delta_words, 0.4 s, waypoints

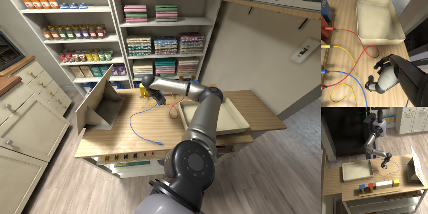R -9 505 494, -17 84 51, 73 45 -51, 12, tips 14 22 91, 14 57 91, 5 36 62, -9 34 55. Base. Head -58 49. Camera 1472, 0 75 66, 100 0 0

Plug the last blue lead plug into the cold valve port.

R left 7 down 7 near 111 tipnear 5 cw 27 tipleft 3 open 1t500499500i500501500m500500500r500500500 B500500500
